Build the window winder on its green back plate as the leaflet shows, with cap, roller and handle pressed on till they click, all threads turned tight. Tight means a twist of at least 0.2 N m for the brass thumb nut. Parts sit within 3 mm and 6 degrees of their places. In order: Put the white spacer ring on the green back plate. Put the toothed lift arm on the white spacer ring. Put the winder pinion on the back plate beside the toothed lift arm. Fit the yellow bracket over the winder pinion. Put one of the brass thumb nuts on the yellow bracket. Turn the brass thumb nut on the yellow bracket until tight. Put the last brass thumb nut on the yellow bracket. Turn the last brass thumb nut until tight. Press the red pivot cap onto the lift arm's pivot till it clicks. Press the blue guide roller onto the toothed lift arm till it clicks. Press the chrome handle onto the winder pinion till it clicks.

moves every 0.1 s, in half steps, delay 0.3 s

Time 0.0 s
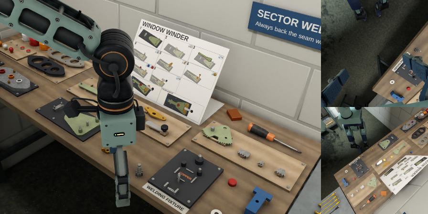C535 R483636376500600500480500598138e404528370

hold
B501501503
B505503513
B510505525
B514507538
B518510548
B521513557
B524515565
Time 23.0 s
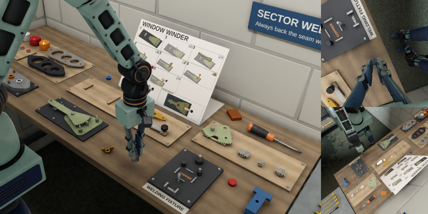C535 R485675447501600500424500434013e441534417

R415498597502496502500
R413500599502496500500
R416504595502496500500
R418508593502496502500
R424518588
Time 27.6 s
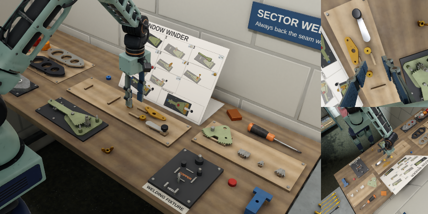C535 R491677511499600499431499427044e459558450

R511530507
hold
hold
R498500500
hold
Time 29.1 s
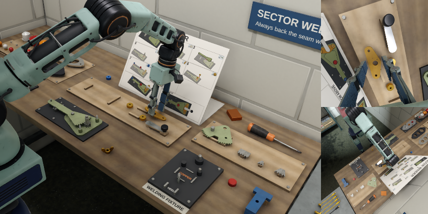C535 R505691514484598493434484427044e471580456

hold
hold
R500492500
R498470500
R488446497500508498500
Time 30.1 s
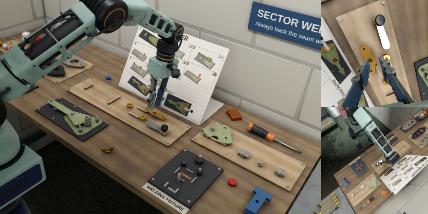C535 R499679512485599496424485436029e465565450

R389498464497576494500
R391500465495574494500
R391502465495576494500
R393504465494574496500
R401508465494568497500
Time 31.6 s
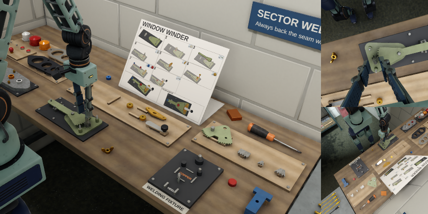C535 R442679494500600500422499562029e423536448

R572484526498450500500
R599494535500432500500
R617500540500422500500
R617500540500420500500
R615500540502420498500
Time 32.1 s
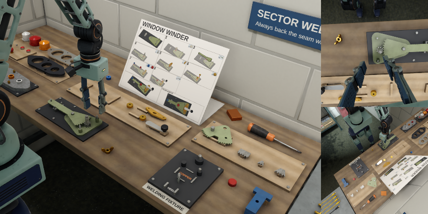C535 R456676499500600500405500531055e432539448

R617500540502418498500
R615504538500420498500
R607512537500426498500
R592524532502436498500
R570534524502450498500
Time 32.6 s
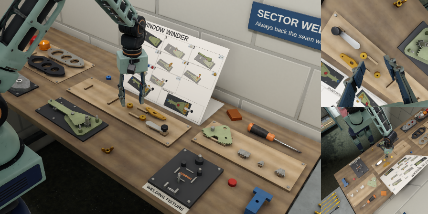C535 R488676510499600499410499457055e453553450

R539534515502472498500
R513530507502490498500
R502516502
R500504500500500498500
hold
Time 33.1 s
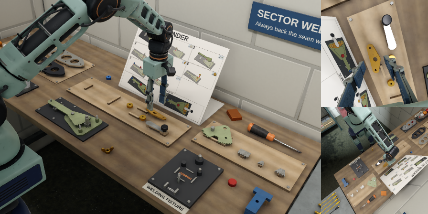C535 R505685515499600500432499426055e465567453

hold
R500518504500504500500
R499534506500510500500
R500538504e511524507
R500530502
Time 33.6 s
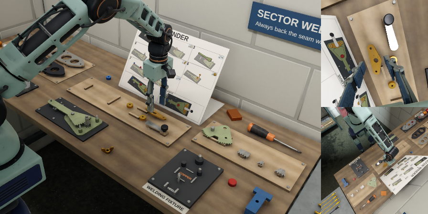C535 R505686515500600500432500427055e465568453

R502518500
R502506502
R502502504
R504500504
R507500507
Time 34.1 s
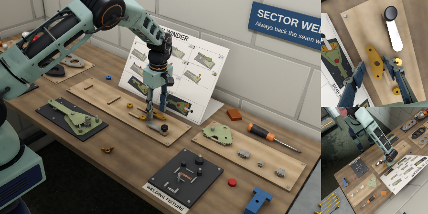C535 R505693516500600500429500429055e467572455

R505500506
R500500500
R493500493
R493502491
R496504496
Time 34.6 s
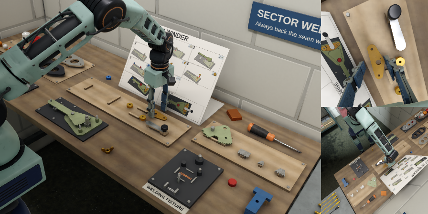C535 R506693517500600500429500429055e467573456

R498504498
hold
hold
hold
R498500500500502500500
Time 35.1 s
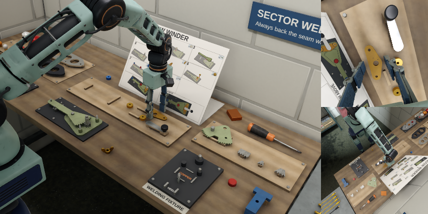C535 R504694516500600500429500429055e467573455

R496500500500502500474
hold
hold
hold
hold
hold
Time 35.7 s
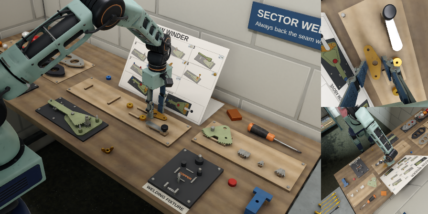C535 R504694516500600500429500430037e467572455

R500498500
R498478500500500500490
R494452497500504500500
R475428490500518500500
R451418482500532500500
R424432475500550500500
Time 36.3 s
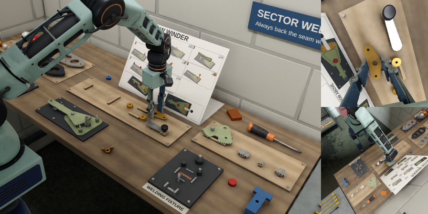C535 R504691516500600500429500430036e465569454

R402456468500564502500
R391480463500572502500
R391492463498574502500
R393498463498574502500
R393502463500574502500
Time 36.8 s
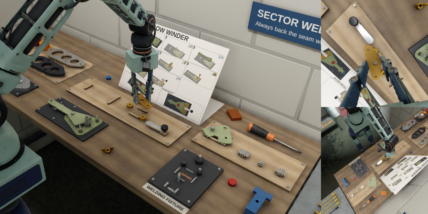C535 R485674510501600501406501467036e448548448

R395504463500572502500
R401506465500568502500
R414510471500558502500
R430516476500548502500
R457522486498530502500
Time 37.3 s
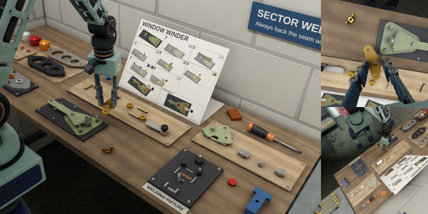C535 R456674500501600501406501535036e429537446

R480522494498514502500
R494514497
hold
hold
hold
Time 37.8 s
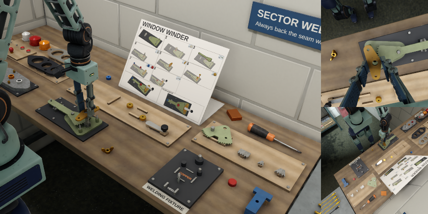C535 R442679495500600500422500562036e424537448

hold
R502502502
R502506502
R502508500
R500508500
R500508500
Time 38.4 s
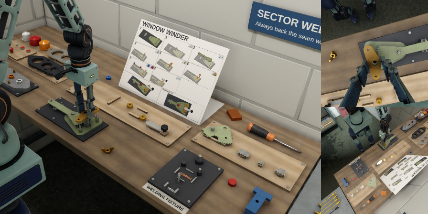C535 R443680495500600500422500562036e425537449

R500510500
R500510500
R500510500
R500508500
R500508500
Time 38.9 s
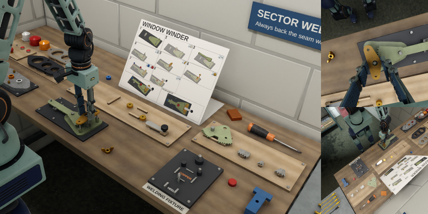C535 R443683495500600500422500562036e425539451

R500510500
R500510500
R500508500
R500508500
R500510500
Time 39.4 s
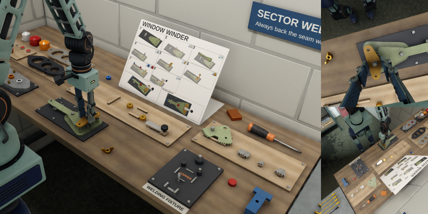C535 R443686495500600500422500562036e426540453

R500510500
R500508500
R500508500
hold
hold
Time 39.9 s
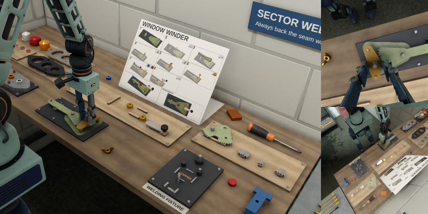C535 R443688495500600500422500562036e427541455

R498502500502500500510
R498502500500500500509
hold
hold
R502496500
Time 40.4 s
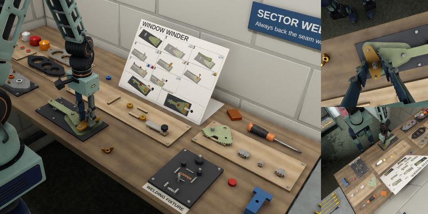C535 R443689495500600500422500562046e428542455

R500476500
R502454502502496500500
R519444516500476500500
R539448531500450500500
R552468547500432500500
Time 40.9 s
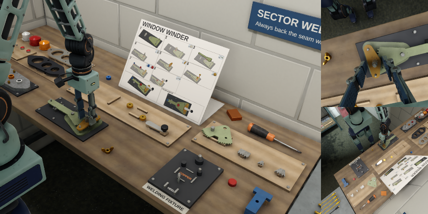C535 R443684496500600500421500561046e426539451

R562484553500422500500
R564498556498418500500
R564502556500418500500
R564500556502418498500
R562500553502420498500
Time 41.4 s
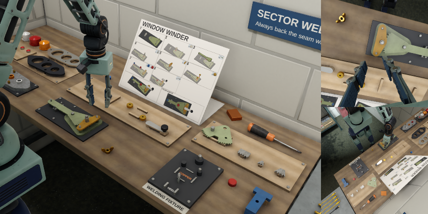C535 R457676508499600500400499503046e436542451

R562506553500420498500
R560514551500424500500
R549528542500436500500
R535540531502452498500
R518540520502472498500
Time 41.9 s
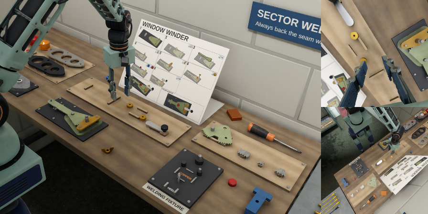C535 R476678524499600499430499429046e451556456

R507530507
R500516500
hold
R500500500
hold
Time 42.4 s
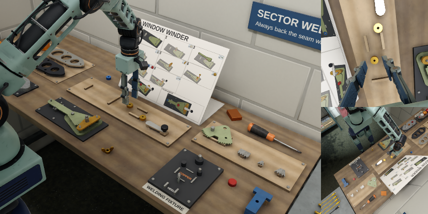C535 R479686527500600500444499417046e457564460

R500502502
R498516502
R498530504
R500534502
R500526502
R500514500
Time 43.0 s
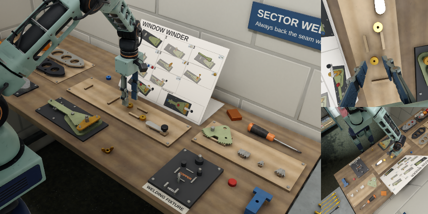C535 R479690527500600500443500418046e457566461

R500506500500500500472
R500502500
hold
hold
hold
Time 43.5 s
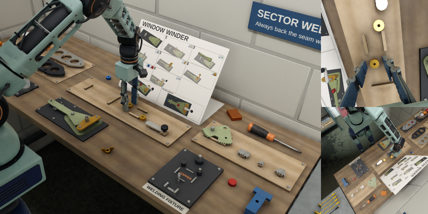C535 R479693528500600500443500418032e458568462

hold
R500496500500498500491
R500476500
R496450496500496500500
R485422485500482500500
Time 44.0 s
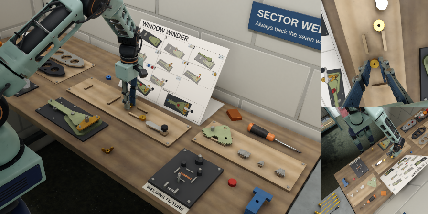C535 R479693528500600500444500417025e458568462

R470410473500464500500
R453430458500442500500
R440468445498426502500
R437490440498418502500e498466450
R437498442498418500500
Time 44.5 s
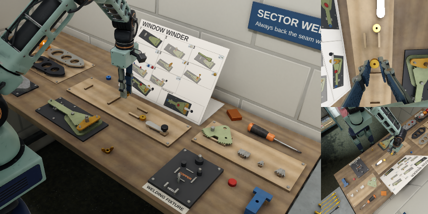C535 R471674520501600501475501403025e453554452

R437504442498420500500
R438512447498422502500
R454526456498438502500
R469540469498456502500
R481542484500476502500
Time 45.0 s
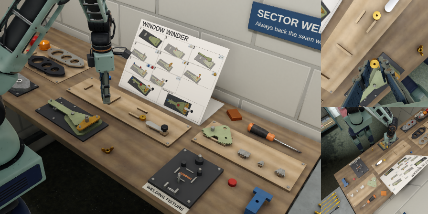C535 R454675505500600500548500412025e451546440

R494532496
R500516500500500500500
R500506500
hold
hold
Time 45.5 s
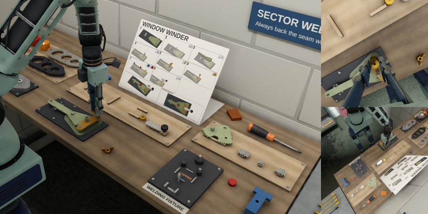C535 R450683502500600500561500421025e454549442

hold
R500502502
R500504504
R500508502
R500510500
R500510500
R500508500
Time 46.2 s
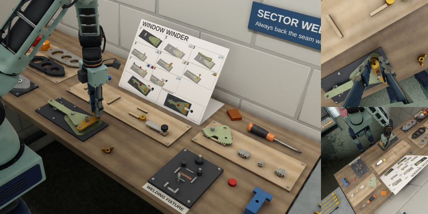C535 R450684503500600500561500421025e454550443

R500504500
hold
hold
R500500500500550500500
R500502502500600500500
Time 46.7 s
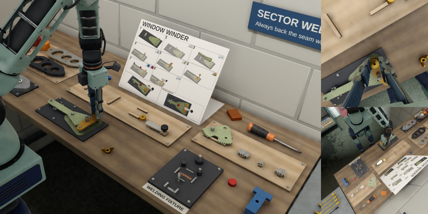C535 R450686502500600500561500421025e455550444

R500502502500618500500
R498502502502616498500
R498500502500616498500
R498500502500618500500
R498500504502618500500
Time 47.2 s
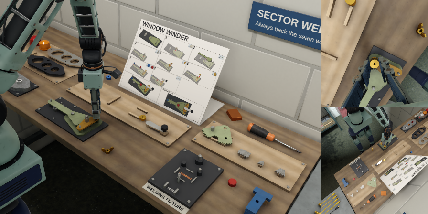C535 R450686502500600500483500401025e447547448

R498500504502620500500
R498500504502616500500
R498500504502616500500
R498500504500620500500
R497500506500618500500
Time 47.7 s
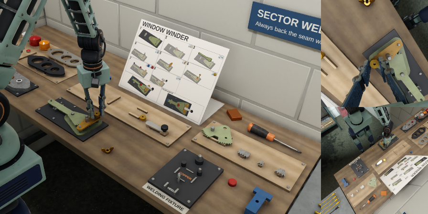C535 R450686502500600500404500471025e437544453

R497500506502618500500
R497500506502616500500
R497500506502620500500
R497500506502620500500
R496500506500616500500
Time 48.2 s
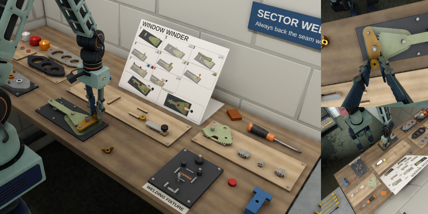C535 R451686502500600500433500574025e427543458

R496500506500616500500
R496500506502618500500
R496500506502618500500
R496500506500618500500
R496500506500618500500
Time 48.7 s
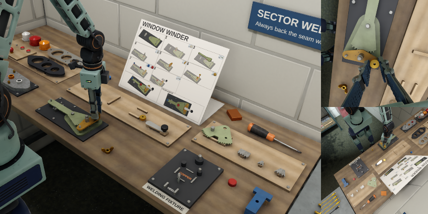C535 R451686502500600500538500592025e417544463

R494500505502620500500
R494500505502608502500
R494500505500566502500
R494500505500516500510
R494500505502454500507
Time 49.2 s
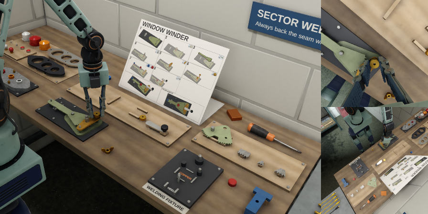C535 R451686502500600500600500508025e408547469

R496500500500404500500
R500500496500384500500
R500500498500382500500
R500500500500382500500
R502500500500382500500
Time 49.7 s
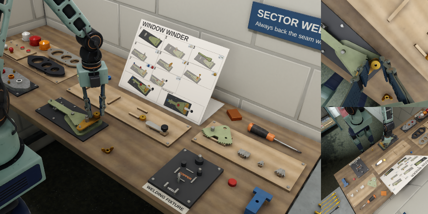C535 R450686502501600500584500554032e411545466

R502500500500382500500
R500500500500380500500
R500500500500382500500
R502500498500384500500
R502500500500382500500
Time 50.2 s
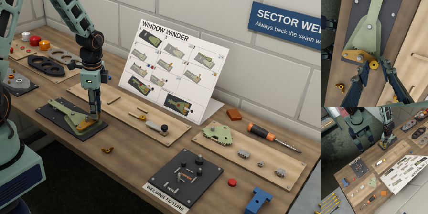C535 R450686503500600500488500599032e421544461

R500500500500380500500
R500500498500384500500
R500500498500382500500
R500500500500384500500
R502500500500384500500
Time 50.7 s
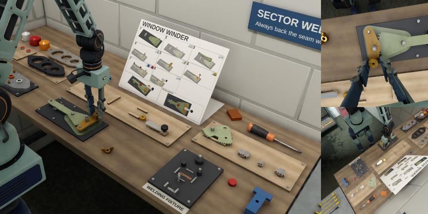C535 R450686503500600500405500532032e431543456

R502500500500382500500
R500500498500384500500
R500502498500384498500
R500502500500384498500e542514479
R500500500498380500500
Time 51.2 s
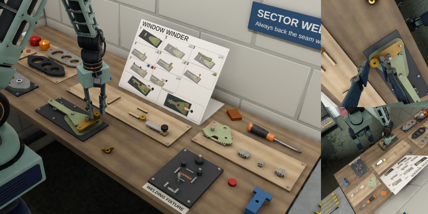C535 R450686502499600500431500428032e441545451

R502500500498392500500
R502500500500432500500
R500500500500478500500
hold
hold
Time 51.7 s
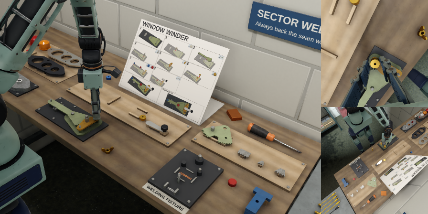C535 R450686503500600500520500402032e450548446

R500500500500550500489
R500500500500600500500
R498500502502618500500
R498500502502618500500
R498500504502620500500
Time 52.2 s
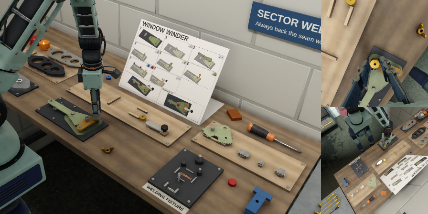C535 R450686502500600499483499401026e447547448

R498500504502618500494
R498500504502616500500
R497498506502616500500
R497498506502620500500
R497498506502620500500
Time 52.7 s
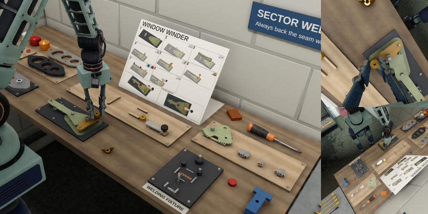C535 R450686502500600500404500472025e437544453

R497498506502620500500
R497498506500616500500
R497498506500620500500
R497498506502620500500
R497498506502616500500
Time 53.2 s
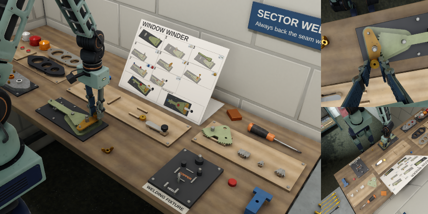C535 R450687502500600499433500574025e427543458

R497498506500618500500
R497498506500618500500
R496498506500620500500
R496498504500618500500
R496498504500618500500
